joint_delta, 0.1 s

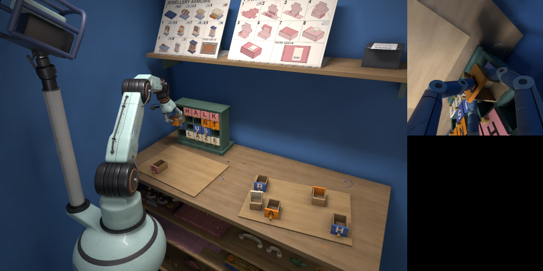R joints -29 45 61 -15 52 36, 642 306 208, 34 0 -94, 94 0 34, 35, tips 0 -10 142, 31 12 146, -31 12 146. Torso joints 307. Base. Camera -456 -702 871, 72 52 -47, 56 -83 -6

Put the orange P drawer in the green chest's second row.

R506528446507522485485t500503498i478495492m522495493 B500500500
